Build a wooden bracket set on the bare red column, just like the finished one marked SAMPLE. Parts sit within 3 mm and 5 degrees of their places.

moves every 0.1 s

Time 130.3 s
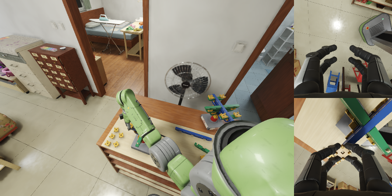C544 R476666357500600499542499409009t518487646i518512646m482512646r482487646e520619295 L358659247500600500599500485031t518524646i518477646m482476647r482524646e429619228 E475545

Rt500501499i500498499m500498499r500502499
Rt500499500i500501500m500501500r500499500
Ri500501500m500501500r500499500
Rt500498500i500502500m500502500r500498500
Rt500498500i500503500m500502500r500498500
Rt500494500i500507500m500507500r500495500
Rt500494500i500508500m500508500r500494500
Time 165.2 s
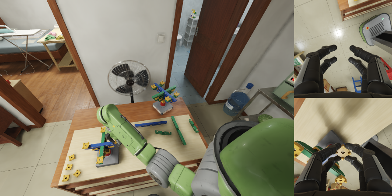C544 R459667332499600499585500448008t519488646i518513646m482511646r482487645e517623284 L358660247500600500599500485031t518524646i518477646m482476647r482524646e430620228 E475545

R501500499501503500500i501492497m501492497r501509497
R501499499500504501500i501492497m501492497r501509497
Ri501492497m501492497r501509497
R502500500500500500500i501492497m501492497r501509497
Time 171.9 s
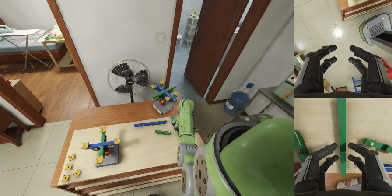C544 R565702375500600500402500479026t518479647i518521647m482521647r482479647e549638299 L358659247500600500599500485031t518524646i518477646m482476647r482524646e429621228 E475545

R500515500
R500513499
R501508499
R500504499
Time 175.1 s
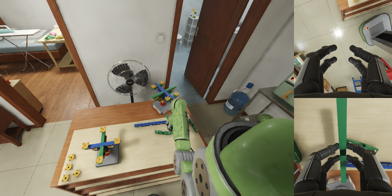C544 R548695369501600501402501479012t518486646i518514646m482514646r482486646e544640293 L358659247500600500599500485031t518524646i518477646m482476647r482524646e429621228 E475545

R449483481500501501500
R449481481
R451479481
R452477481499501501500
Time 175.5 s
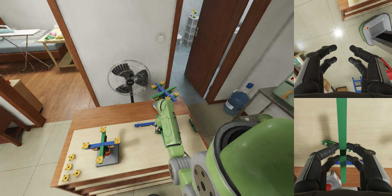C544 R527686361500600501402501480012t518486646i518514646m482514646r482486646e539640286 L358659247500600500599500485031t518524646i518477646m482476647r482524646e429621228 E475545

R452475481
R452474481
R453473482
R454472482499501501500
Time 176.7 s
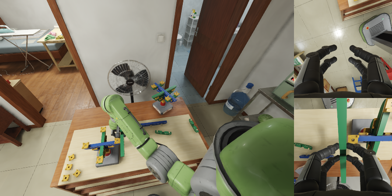C544 R463656337500600501401500483012t518486646i518514646m482514646r482486646e517622288 L358660247500600500599500485031t518524646i518477646m482476647r482524646e429621228 E475545

R449494480
R450497481
R456500484
R464502487
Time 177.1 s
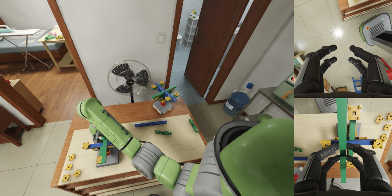C544 R443656330500600500401500484012t518486646i518514646m482514646r482486646e504620290 L358660247500600500599500485031t518524646i518477646m482476647r482524646e430621228 E475545

R475503490
R485503493
R495502497
hold
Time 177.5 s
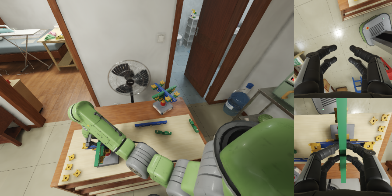C544 R437657328500600500401500484012t518486646i518514646m482514646r482486646e499621290 L358660247500600500599500485031t518524646i518477646m482476647r482524646e430621228 E475545

hold
Re504480498
R501499500
hold
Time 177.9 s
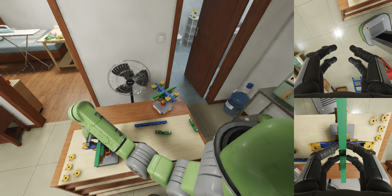C544 R436657328499600500401499484012t518486646i518514646m482514646r482486646e499622290 L358660247500600500599500485031t518524646i518477646m482476647r482524646e430621228 E475545

R501500500
R502501501
R503501501
R503502501500501499500
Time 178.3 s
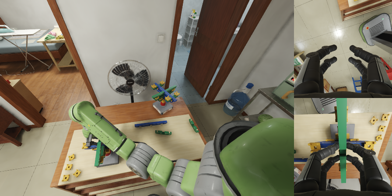C544 R437658328499600500401499484012t518486646i518514646m482514646r482486646e499622290 L358660247500600500599500485031t518524646i518477646m482476647r482524646e430621228 E475545

R503505501e499498500
R502508500e500501499
R501508499e501503498
R501506499e500502499
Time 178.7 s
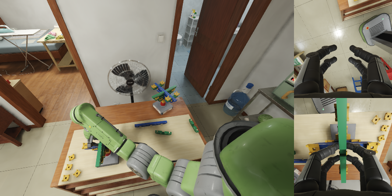C544 R437661329500600500401500485012t518486646i518514646m482514646r482486646e499623290 L358660247500600500599500485031t518524646i518477646m482476647r482524646e430621228 E475545

Re500500499
hold
R501500499
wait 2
Rt500510496i500486494m500486494r500515494
Rt500503499i500495499m500495499r500505499
Rt500499500i500501500m500501500r500499500
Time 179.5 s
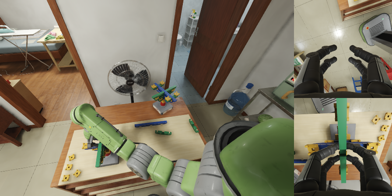C544 R436662329500600500401500485014t518485646i518515646m482515647r482485647e499623290 L358660247500600500599500485031t518524646i518477646m482476647r482524646e430621228 E475545

Rt500499500i500501500m500501500r500499500
Rt500498500i500502500m500502500r500498500
Rt500498500i500502500m500502500r500498500
Rt500496500i500504500m500504500r500496500
Ri500503500m500503500
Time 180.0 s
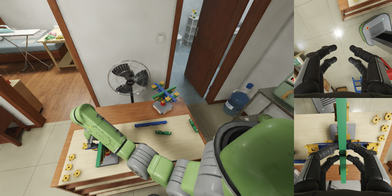C544 R437662328500600500401500485020t518482647i518518646m482517647r482482647e499623290 L358660247500600500599500485031t518524646i518477646m482476647r482524646e430621228 E475545

Rt500498500m500503500
Ri500502500
R502498500t500498500i500503500m500503500r500498500
R501492500t500496500i500504500m500504500r500497500
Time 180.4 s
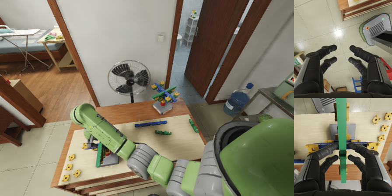C544 R437662329500600500401500485026t518479647i518521646m482521647r482479647e499623290 L358660247500600500599500485031t518524646i518477646m482476647r482524646e430621228 E475545

R502485500r500497500
R504482500
R509482502
R521487508500495500500
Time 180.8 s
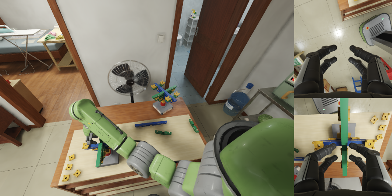C544 R439654330500600500401500484032t518476647i518524647m482524647r482477647e500619290 L358660247500600500599500485031t518524646i518477646m482476647r482524646e430621228 E475545

R534494514500490500500t500503500i500497500m500497500r500502500
R545501517500486500500t500503499i500496499m500495499r500505499
R551505519500482500500t500507498i500489497m500489497r500511497
R553510519500481499500t500501500i500498500m500498500r500502500
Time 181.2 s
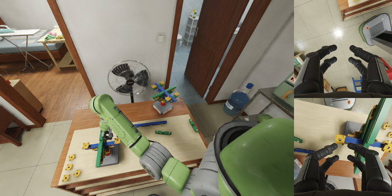C544 R458655337499600500408499462021t518481645i518517645m482517645r482483645e511619289 L358660247500600500599500485031t518524646i518477646m482476647r482524646e429621228 E475545

R552514518500481499500t500505499i500493498m500493498r500506498
R550518516500481499500t500498502i500505502m500505502r500495502
R549521515500481499500t500498501i500504501m500504501r500496501
R549525514501481499500t500497501
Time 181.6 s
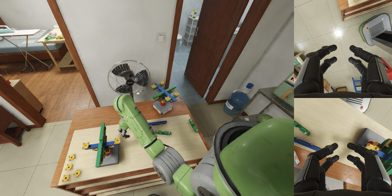C544 R479664344500600500422500437024t518480647i518520646m482519646r482480646e523623286 L358660247500600500599500485031t518524646i518477646m482476647r482524646e429621228 E475545

R548528514501481500500
R546530514500481500500
R545530515500481499500
R544530516501481499500
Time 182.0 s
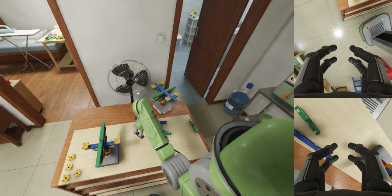C544 R499677351500600500443500418026t518479647i518521646m482521646r482479646e532629283 L358660247500600500599500485031t518524646i518477646m482476647r482524646e429621228 E475545

R544530516501482500500
R544529517500482500500
R544527519500481500500
R544526521501481500500
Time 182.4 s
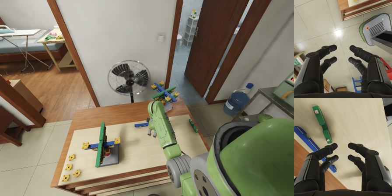C544 R517689358499600499469499405026t518479647i518521646m482521646r482479646e536632284 L358660247500600500599500485031t518524646i518477646m482476647r482524646e429621228 E475545

R543524521502483499500
R538520519501486499500
R531515517501489500500
R522511512501494500500
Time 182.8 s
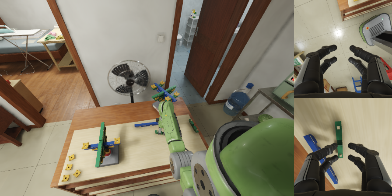C544 R531697366499600499486499401026t518479647i518521646m482521646r482479646e539633289 L358660247500600500599500485031t518524646i518477646m482476647r482524646e429621228 E475545

R514508507
R507504503501500499500
hold
hold
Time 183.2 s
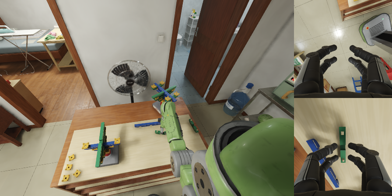C544 R535699368499600500488500401026t518479647i518521646m482521646r482479646e540633291 L358660247500600500599500485031t518524646i518477646m482476647r482524646e429621228 E475545

hold
R500505500
R500512500
R500515500
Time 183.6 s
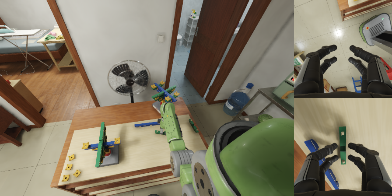C544 R535703368500600500488500401026t518479647i518521646m482521646r482479646e540634291 L358660247500600500599500485031t518524646i518477646m482476647r482524646e429621228 E475545

R500515499
R500512499
R500508499
R501504499
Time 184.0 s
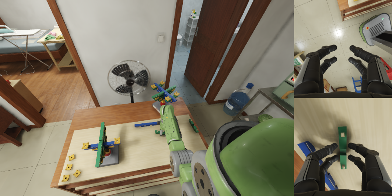C544 R534708368500600500488500401026t518479647i518521646m482521646r482479646e540635291 L358660247500600500599500485031t518524646i518477646m482476647r482524646e429621228 E475545

R501501499
hold
Rt500503500i500498500m500497500r500502500
Rt500505500i500496500m500495500r500505500
Rt500505500
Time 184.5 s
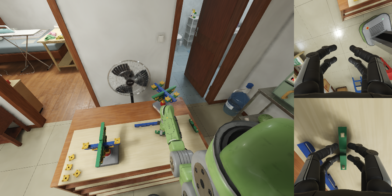C544 R534708368500600500488500401020t518482647i518519646m482518647r482482647e540636291 L358660247500600500599500485031t518524646i518477646m482476647r482524646e429621228 E475545

Rt500505500i500496500m500495500r500505500
Rt500505500i500496500m500495500r500505500
Rt500503500i500496500m500498500r500505500
Rt500503499i500496499m500496499r500504499
Rt500508496i500489495m500488495r500511495
Rt500513494i500482492m500481491r500518491
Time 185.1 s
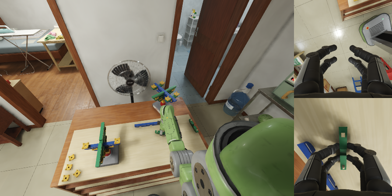C544 R534708368500600500488500401013t518486646i518516646m482515647r482486646e540636291 L358660247500600500599500485031t518524646i518477646m482476647r482524646e429621228 E475545

Rt500514494i500480491m500479490r500519491
Rt500513494i500481492m500480491
hold
hold
R500492499
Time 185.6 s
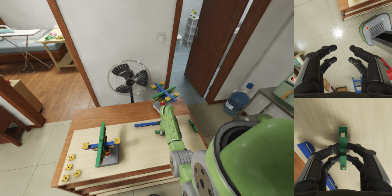C544 R534708368500600500488500401012t518487646i518515646m482515646r482486646e540636291 L358660247500600500599500485031t518524646i518477646m482476647r482524646e429621228 E475545

R500485499
R499481499
R494480497
R483480493500504500500
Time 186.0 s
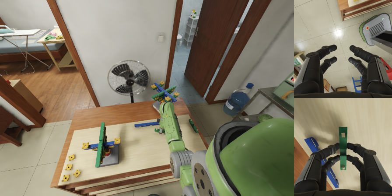C544 R532699367500600500487500401012t518487646i518515646m482515646r482486646e540634290 L358660247500600500599500485031t518524646i518477646m482476647r482524646e429621228 E475545

R471481488500508500500
R462478486500512500500
R456474485499514500500
R454472485499515500500
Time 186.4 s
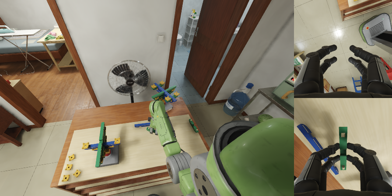C544 R515689361500600501469501405012t518487646i518515646m482515646r482486646e536633287 L358660247500600500599500485031t518524646i518477646m482476647r482524646e429621228 E475545

R455471485499515500500
R456470486500516501500
R456470486500516501500
R456469486499515500500
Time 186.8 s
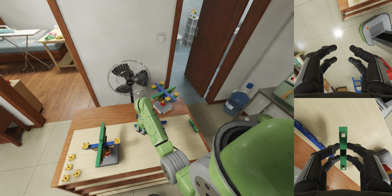C544 R496677355500600501448501415012t518487646i518515646m482515646r482486646e531630287 L358660247500600500599500485031t518524646i518477646m482476647r482524646e429621228 E475545

R456469486499515500500
R455470486499515501500
R455472485499515501500
R455473485500515501500
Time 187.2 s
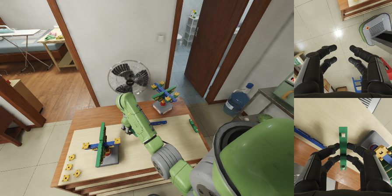C544 R476664349501600500430501428012t518487646i518515646m482515646r482486646e522625290 L358660247500600500599500485031t518524646i518477646m482476647r482524646e429621228 E475545

R455474484500515500500
R454476483500516500500
R453479482500516501500
R452483481499515501500
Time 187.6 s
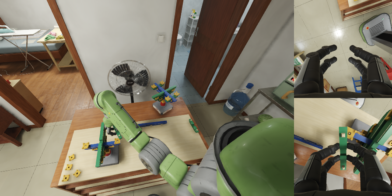C544 R455655342501600500415501447012t518487646i518515646m482515646r482486646e510619293 L358660247500600500599500485031t518524646i518477646m482476647r482524646e429621228 E475545

R451486481499515501500
R451490480500515501500
R452495478501515501500
R453500478500514501500
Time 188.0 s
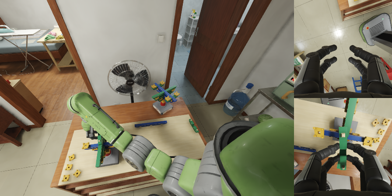C544 R433652334502600500405502468012t518487646i518515646m482515646r482486646e496615294 L358660247500600500599500485031t518524646i518477646m482476647r482524646e430621228 E475545

R454504478500514501500
R461507480500512502500
R470510484501508502500
R480510489501504502500
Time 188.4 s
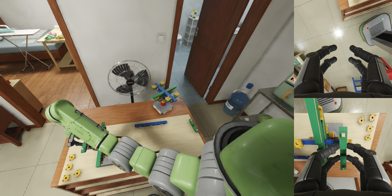C544 R417655326502600500402502482012t518487646i518515646m482515646r482486646e484614293 L359660247500600500599500485031t518524646i518477646m482476647r482524646e430621228 E475545

R489508493
R497505497500500501500
hold
R502499500500500501500
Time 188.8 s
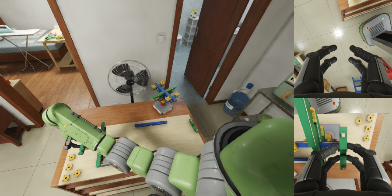C544 R415657325501600500401501483012t518487646i518515646m482515646r482486646e482614292 L358660247500600500599500485031t518524646i518477646m482476647r482524646e430621228 E475545

hold
hold
hold
R502500500
R503500500
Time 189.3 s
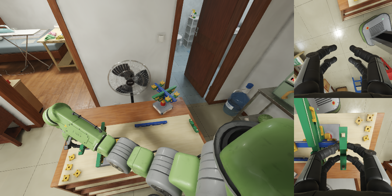C544 R415658325501600500401501483012t518487646i518515646m482515646r482486646e482614292 L358660247500600500599500485031t518524646i518477646m482476647r482524646e430621228 E475545

R503499500
hold
hold
R502501499500499501500
R503504498
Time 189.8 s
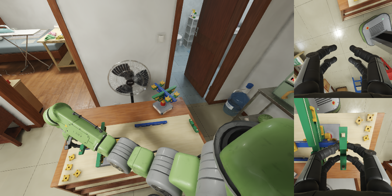C544 R415658325500600500402500483012t518487646i518515646m482515646r482486646e482615292 L358660247500600500599500485031t518524646i518477646m482476647r482524646e430621228 E475545

R503508499
R502509499
R501506500
R501504499500501501500
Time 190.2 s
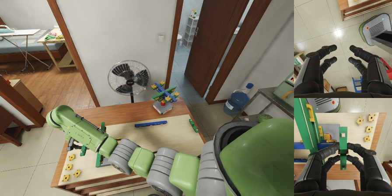C544 R415661325500600500402500482012t518487646i518515646m482515646r482486646e483616292 L358660247500600500599500485031t518524646i518477646m482476647r482524646e430621228 E475545

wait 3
Rt500509496i500485494m500485494r500514494
Rt500503499i500495498m500495498r500505498
Rt500499500i500501500m500501500r500499500
Rt500499500m500501500r500499500
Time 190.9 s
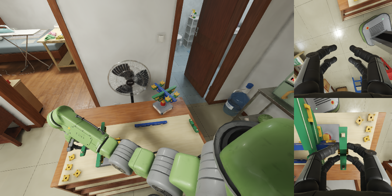C544 R415662325499600500401499483014t518486646i518516646m482515646r482485646e484617292 L358660247500600500599500485031t518524646i518477646m482476647r482524646e430621228 E475545

Rt500498500i500502500m500502500r500498500
Rt500498500i500502500m500502500r500498500
Rt500496500i500504500m500504500r500496500
Ri500503500m500503500
Rt500497500r500497500
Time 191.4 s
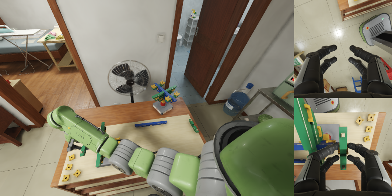C544 R415662325499600500401499483023t518481646i518520646m482520647r482481646e484617292 L358660247500600500599500485031t518524646i518477646m482476647r482524646e430621228 E475545

Rt500498500m500501500
R502498500t500497500i500502500m500503500r500497500
R502492500t500496500i500503500m500504500r500496500
R502485500
